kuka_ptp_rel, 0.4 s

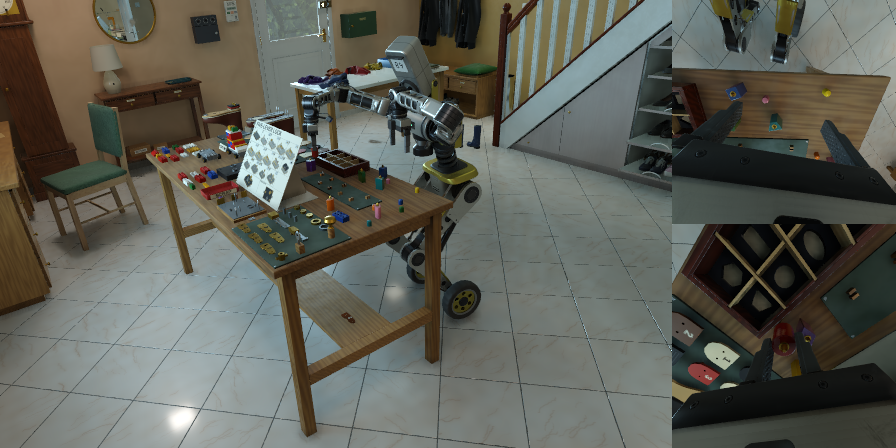R joints 114 47 -105 92 -74 93 -118, 475 -245 903, 1 0 -100, 32 95 0, 30. L joints 132 52 -90 134 -48 95 -95, 240 160 971, 0 0 -100, 0 100 0, 110. Torso joints 254. Base. Camera 1158 1874 1609, -30 -84 -45, -92 37 -8

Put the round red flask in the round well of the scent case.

R: PTP_REL {A1 1.95, A2 1.94, A3 1.94, A4 14.54, A5 1.90, A6 -0.68, A7 12.75}
R: GRIP(0.0)
L: PTP_REL {A1 0.01, A2 -0.05, A3 0.00, A4 -0.10, A5 0.03, A6 0.05, A7 -0.03}
